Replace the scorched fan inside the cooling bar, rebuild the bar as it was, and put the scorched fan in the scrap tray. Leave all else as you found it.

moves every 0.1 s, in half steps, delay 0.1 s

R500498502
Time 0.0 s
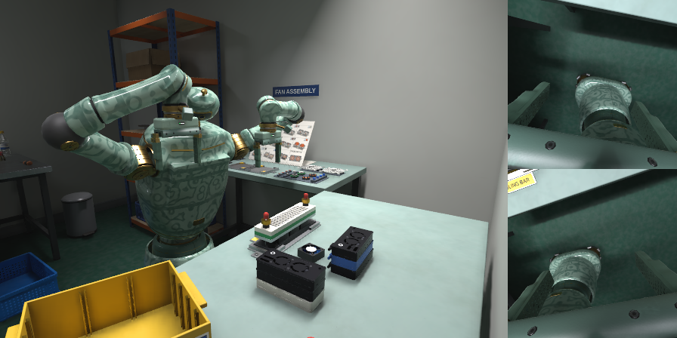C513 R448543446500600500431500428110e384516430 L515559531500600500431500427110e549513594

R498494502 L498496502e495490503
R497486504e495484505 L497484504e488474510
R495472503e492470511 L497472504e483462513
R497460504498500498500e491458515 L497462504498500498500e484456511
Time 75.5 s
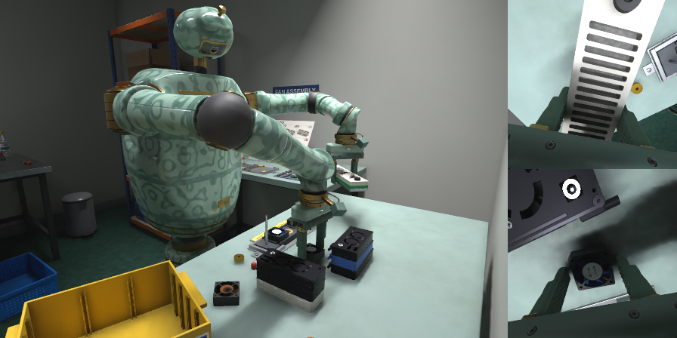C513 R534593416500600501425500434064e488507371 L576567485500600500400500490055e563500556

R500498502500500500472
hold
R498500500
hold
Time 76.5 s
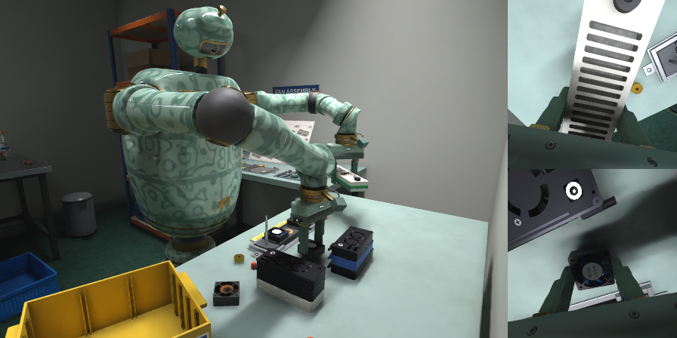C513 R534589416500600501425500434049e487504370 L576567485500600500400500490055e563500556

R498414502
R495414503500504500500
R494428511500518500500
R489450522500532502500
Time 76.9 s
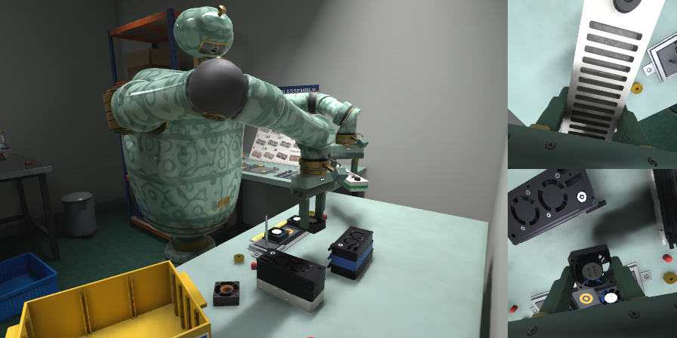C513 R534569416501600501423501436049e485492369 L575567485500600500400500490055e563500556

R485470536500550502500
R479484545500566500500
R475494552500578500500
R474498558500586500500
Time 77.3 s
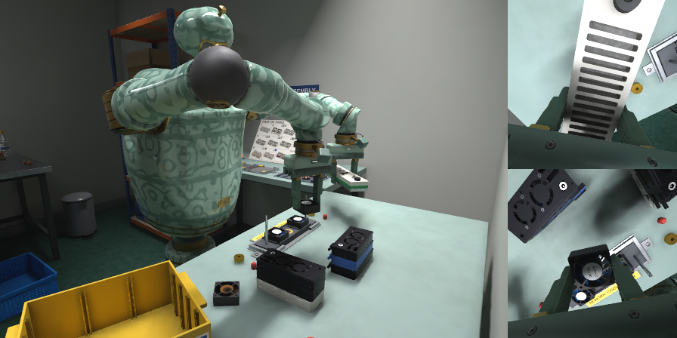C513 R531564423500600500406500465049e486490370 L576567485500600500400500490055e563500556

R474500560500590500500
R474500560500588500500e522526523
R475502554500578500500e520530520
R479506543500566500500
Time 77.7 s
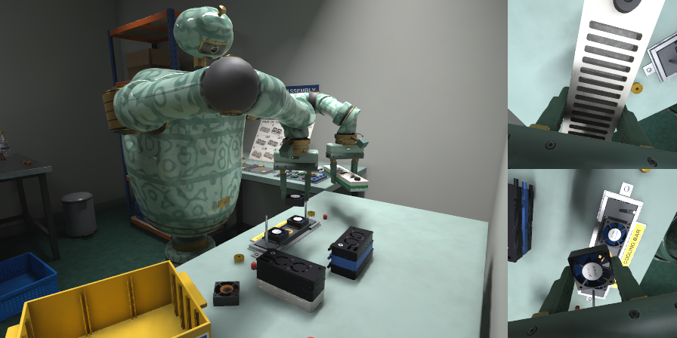C513 R525564437500600500406500535049e492496376 L576567485500600500400500490055e563500556

R485516532502548500500
R490522520502532500500
R494516511500516500500
hold
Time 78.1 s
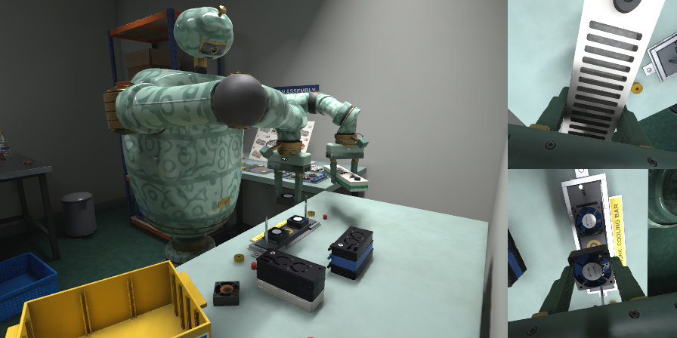C513 R523567443500600501421499562049e494500378 L576567485500600500400500490055e563500556

hold
hold
R500514500
R502532502
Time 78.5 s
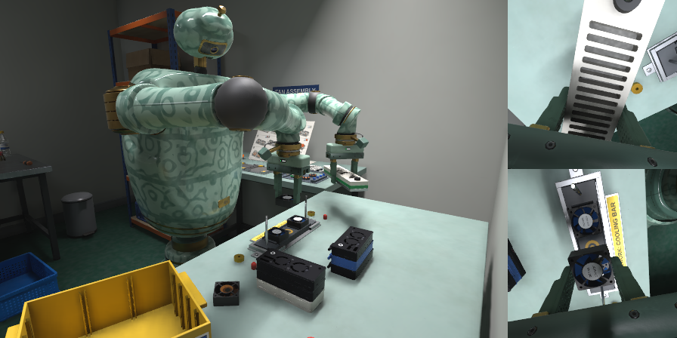C513 R522569443500600500423500563049e494501379 L575567485500600500400500490055e563500556

R502546502
R502554502
R500554502
R500550502
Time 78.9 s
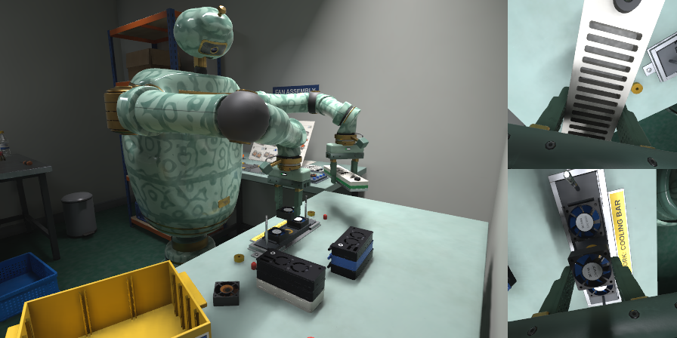C513 R523580444499600500423499563049e495508380 L575567485500600500400500490055e563500556

R500542502
R498532500
R498522500
R500514500
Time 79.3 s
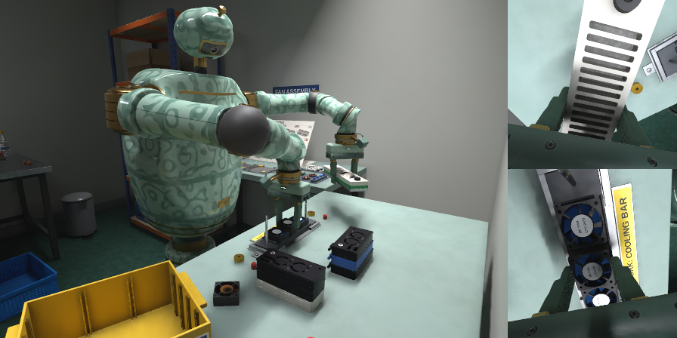C513 R523587444500600500423499563049e495513381 L576567485500600500400500490055e563500556

R500508500
R498506500
R498504500
hold
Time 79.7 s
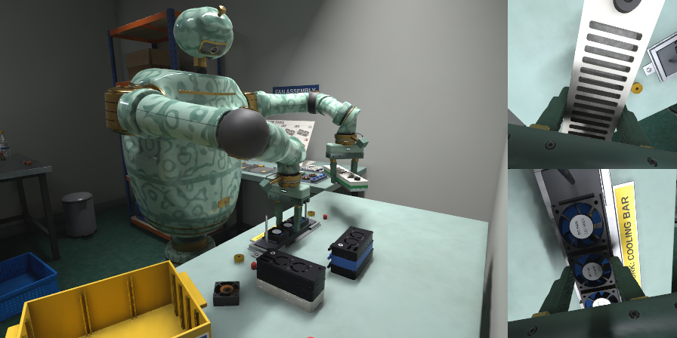C513 R523589444500600501423500563049e495513381 L575567485500600500400500490055e563500556

R498502500500500500500
hold
hold
R498504500500500500515
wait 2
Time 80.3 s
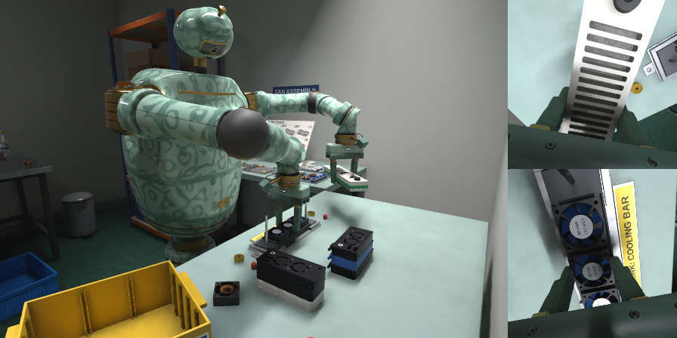C513 R523589444500600500423500564063e495514381 L575567485500600500400500490055e563500556

R500498500
R500494500
R498476500
R498456502
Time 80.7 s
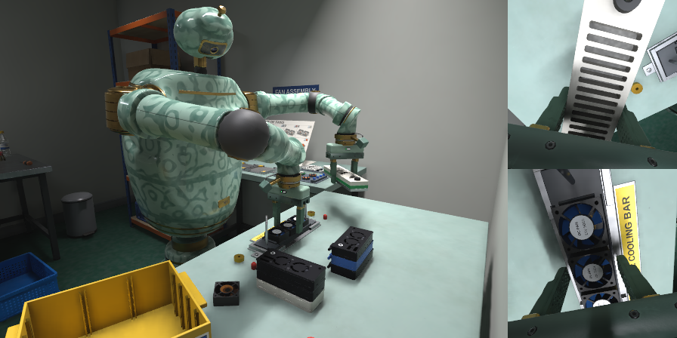C513 R523589444500600500423500564064e495514381 L575567485500600500400500490055e563500556

R503438507
R508430512
R511442518500502502500
R514458523
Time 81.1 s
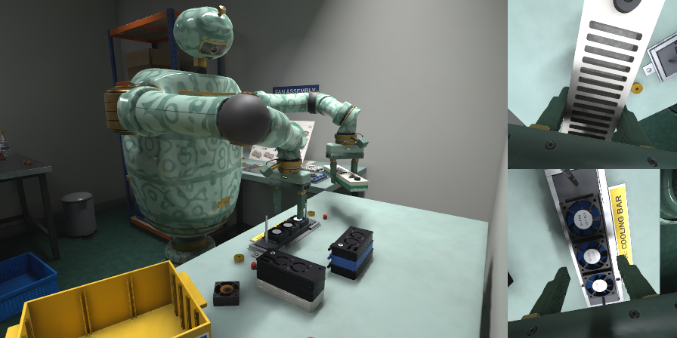C513 R524576445501600500423500564064e496505382 L575567485500600500400500490055e563500556

R509478518500502500500
hold
R498498500
hold
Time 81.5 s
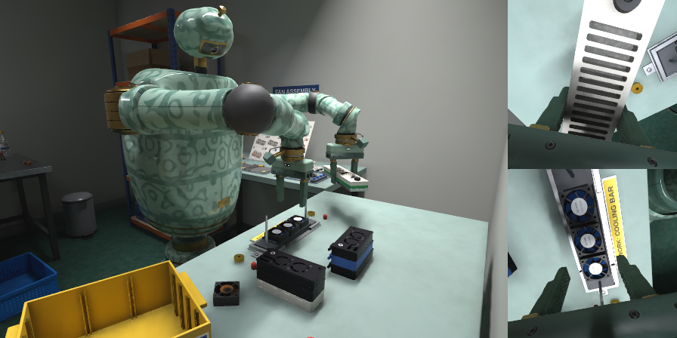C513 R526572448500600500424500565064e497503384 L576567485500600500400500490055e563500556

hold
hold
R491484492500492500500
R484470480500484500500 L496496499
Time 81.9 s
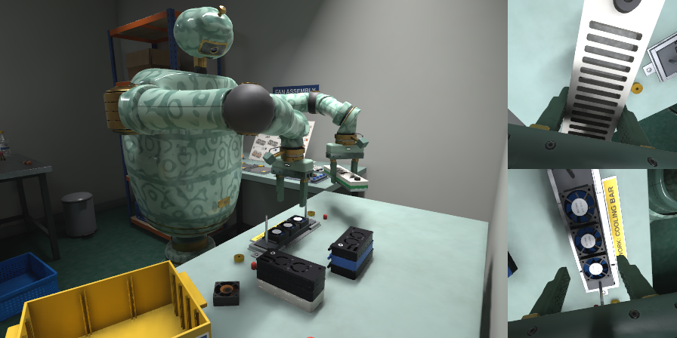C513 R525570447500600500422500563064e497502383 L576567485500600500400500490055e563500556

R469470461500472500500 L487496491500504500500
R455482442500458500500 L475498483500510500500
R441492427500448500500 L463498472500516500500
R436498420500442500473 L454498464500522500500
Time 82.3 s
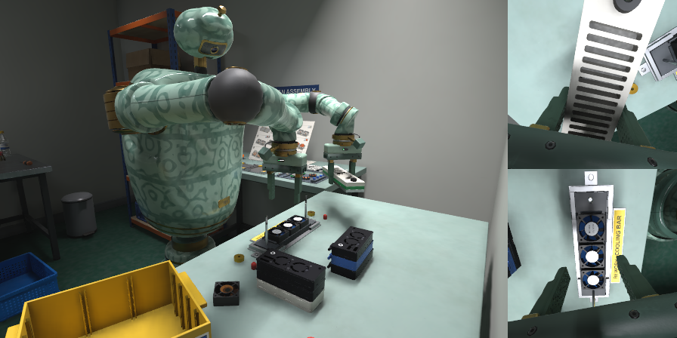C513 R518566438500600501410500543064e492498376 L572567483500600500400500495055e564500555

R435500418500438500500 L443500458500526500500
R438500422498436502500 L434500452500530500500
R448500433498428502500 L429500447500534500500
R460502447500420502500 L427500445500534500500
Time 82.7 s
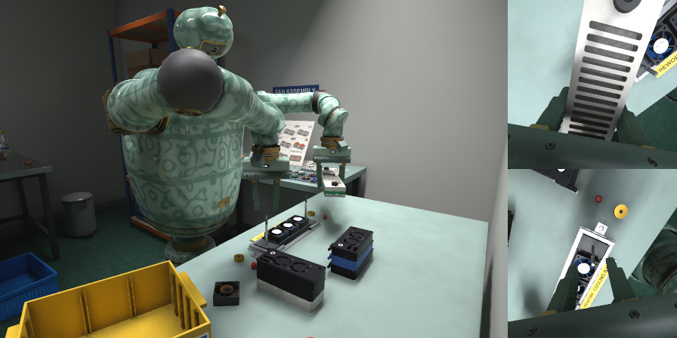C513 R504566420500600501400500490037e473491359 L558568471500600500402500520055e568500542

R472504458500414500500 L426500444500534500500
R478504465498408500500 L426500444500534500500
R480504469498406500500 L426500444500532500500
R482502470500408502500 L427500445500530500500
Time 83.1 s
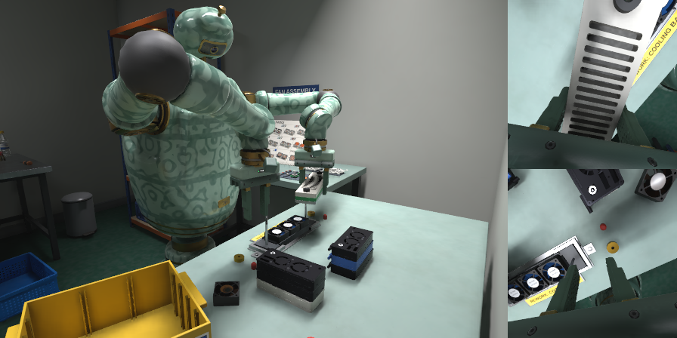C513 R498567412501600501428501431037e464487354 L542568458500600501410500543055e570500524

R482502470500412502500 L431500447500526500500
R483502474498420500500 L440500453498522502500
R486502479498434500500 L449498461498518502500
R491502484500448500500 L459498469500514500500
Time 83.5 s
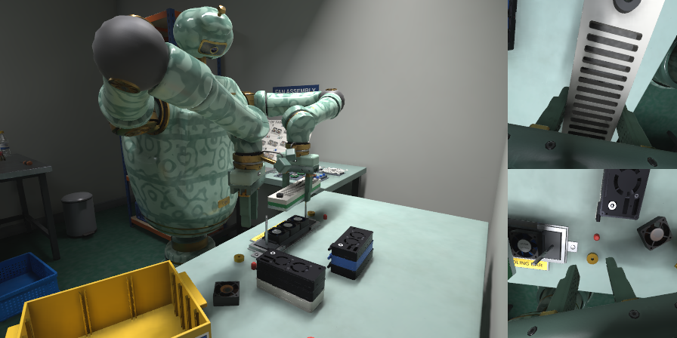C513 R495568407500600500478500402037e458483352 L529569448500600500419500558055e568500508

R492500488500462500500 L472504478500508500500
R493500493500474500500 L482508486500504500500
L493506496
hold
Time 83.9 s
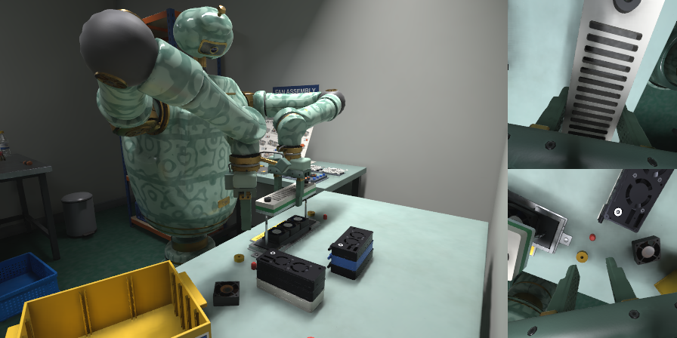C513 R494568405500600501499501400037e456483352 L524570444500600500421500561055e566501502

R500498500
hold
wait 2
L498502500500504500500
L498508500500508500500
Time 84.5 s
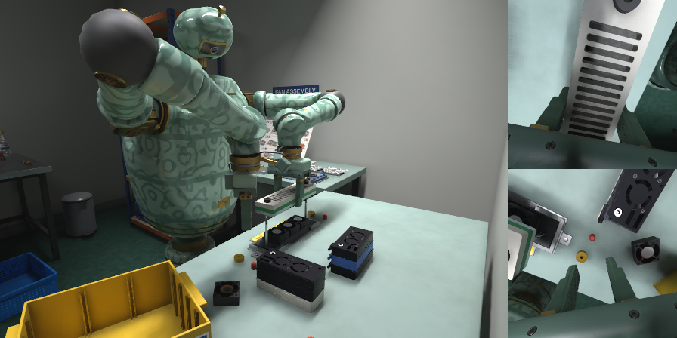C513 R494568405500600501499501400037e456482352 L524570445500600500421500561055e566501502

L500514500
L500514500
L498508502
hold
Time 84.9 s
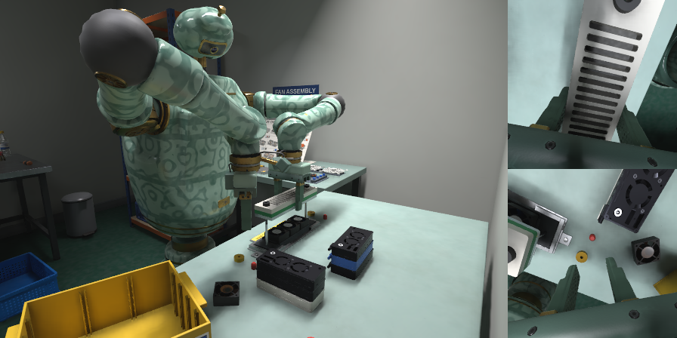C513 R494568405500600501498501400037e456482352 L524574444500600500423500564055e566504502

hold
hold
L500498500
L500500500
L500510500
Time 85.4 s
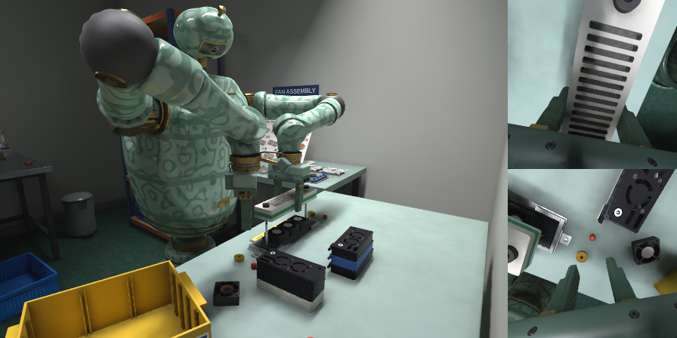C513 R494568405500600501498501400037e456482352 L524574444500600500423500564055e566504502

L500522502
L498526502
L498522500
hold
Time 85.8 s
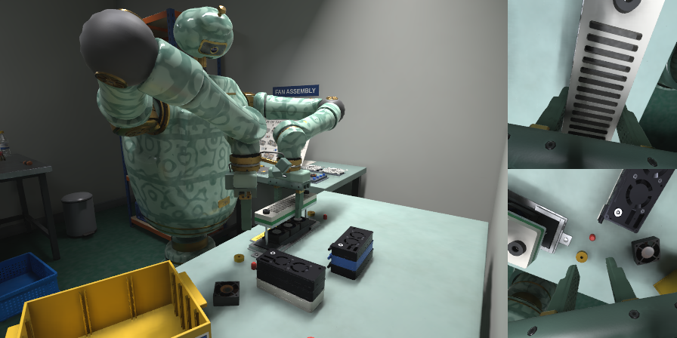C513 R494568405500600501498501400037e456482352 L524580444500600501423500564055e566508502

L500502502498500500500
hold
hold
L498504500
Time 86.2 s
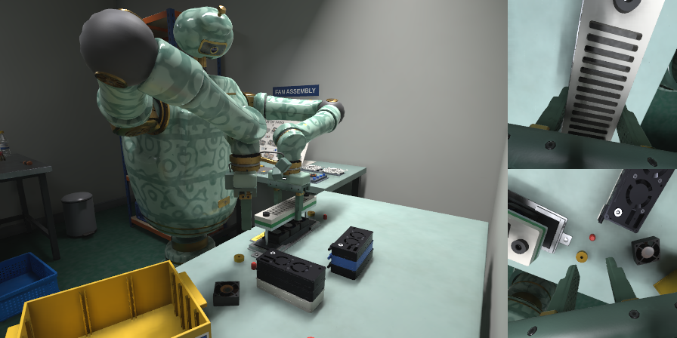C513 R494568405500600501498501400037e456482352 L524580445500600500423500564055e566509502

R500500500500498500500 L498512500
L500522500
L500528500
L500528500e497530504
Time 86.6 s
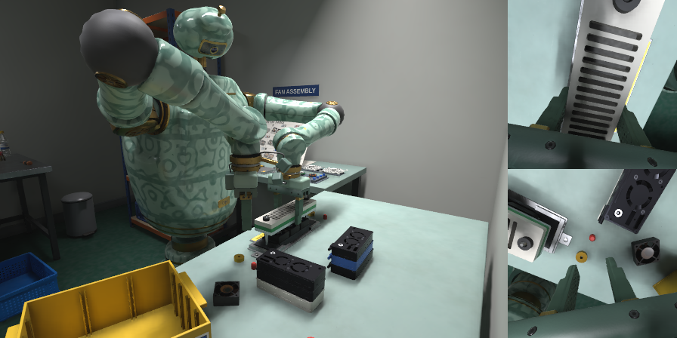C513 R494568405500600501499501400037e456483352 L524585444500600500423500564055e566512502

L498522500
L498512500
hold
L500502502
hold
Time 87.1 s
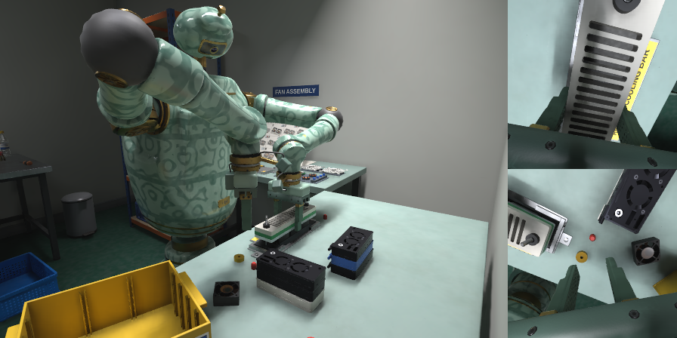C513 R494568405500600501499501400037e456482352 L524588444500600500423500564055e565516502

R498500502 L500504502500500500516
R497502504
R495504505 L500500502
R494506509 L500478500
R492508509 L500454500
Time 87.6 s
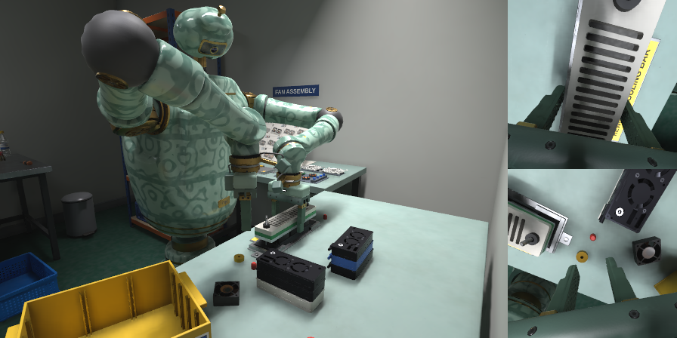C513 R493569406500600501499501400037e457483352 L524588445500600500423500564071e565515502

R492510509 L500434502
R492510511 L499424504500496500500
R491512513 L505430513500482500500
R492512511 L515446526502466500500
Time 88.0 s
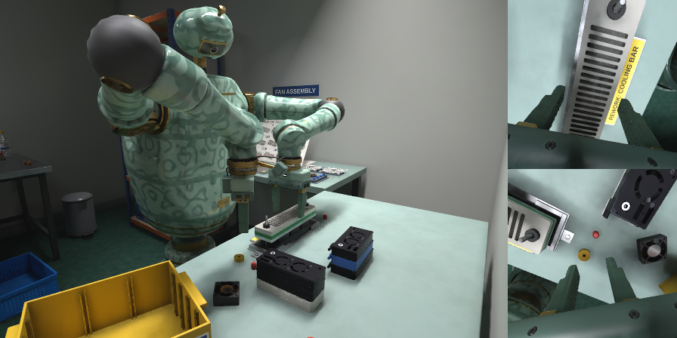C513 R492571408500600501499501400037e459485352 L525574445500600499421501562071e567503504

R492514511 L523466537502446500500
R491516513 L529484549502430500500
R491516513 L535494558500416502500
R492516511 L538496563500408502465
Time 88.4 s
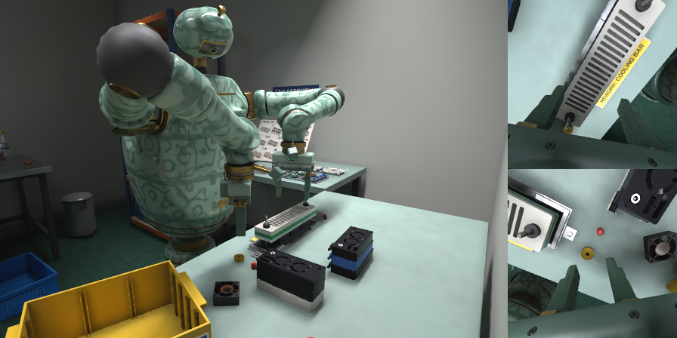C513 R490574410500600501499501400037e461487353 L529568452500600500405500530071e568497511

R493518507 L540498565502404502500
R495516505 L542500566502404500500e500490584
R497516505 L540500565502404500500e495494585
R497516505 L540500565502404500500e490492582
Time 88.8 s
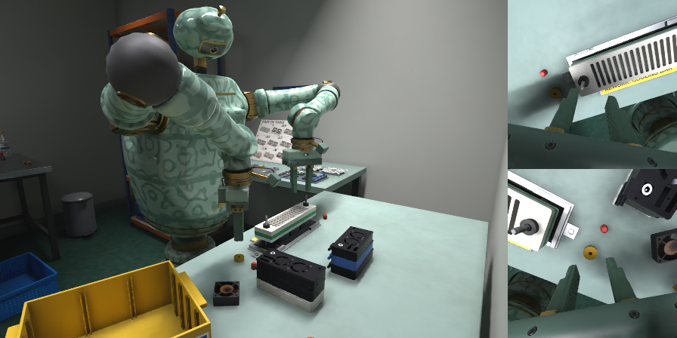C513 R489578411500600501499501400037e463489353 L538567466500600500408500461036e569493529

R497514504 L539500561500410500500e484490578
R498512502 L534502554500420500500
R498510502 L526512544500434502500
R498510502 L520528533502450502500
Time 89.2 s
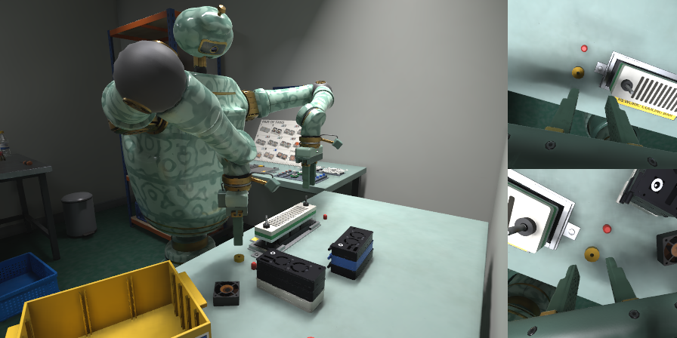C513 R489582412500600501499501400037e465492354 L547568480500600499457499410036e565492549

R500508500 L513548519502472500500
R500508500 L505562507500488498500
R498508500 L501562504500496500500
L500548500
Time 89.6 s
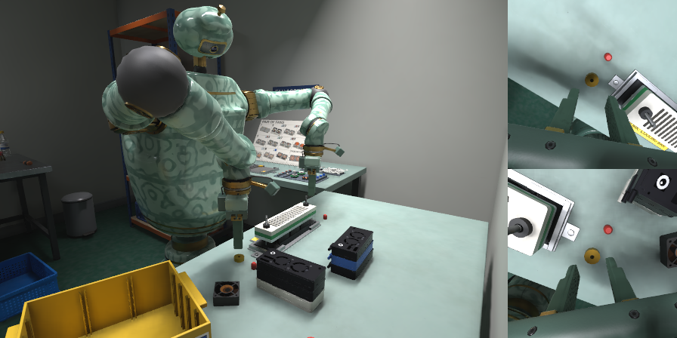C513 R489583412500600501499501400037e465493354 L550578484500600500475500403036e565497550

R500502502 L500526500
L498508500
hold
hold
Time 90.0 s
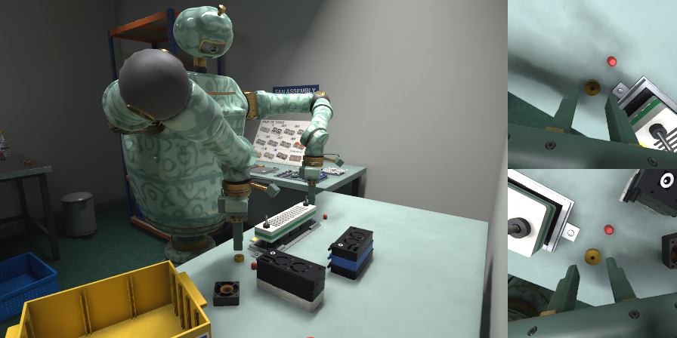C513 R489584412500600501499501400037e466494354 L550584484500600500475500403036e566501549

hold
hold
hold
L500498500
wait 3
R498514500498506500500 L498512502500512498500
R500528500498512500500 L498526502500522498500
R500536500500512500500 L498536500500522500500
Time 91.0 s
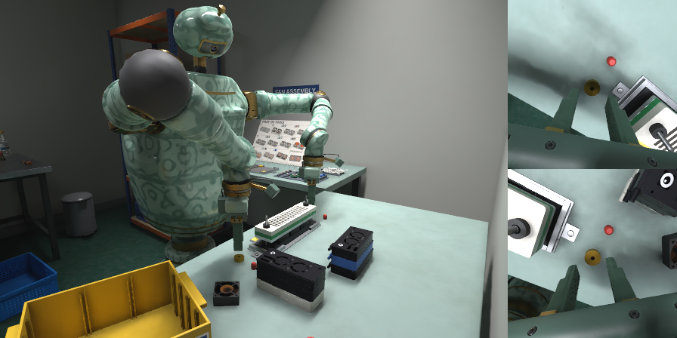C513 R489585412500600500498500400037e466495354 L550585484500600500472500404036e566501549

R500536500500508500500 L500538500498518500500
R500530502500504500500 L498532500
R500524502 L500524500500504500500
L500512500
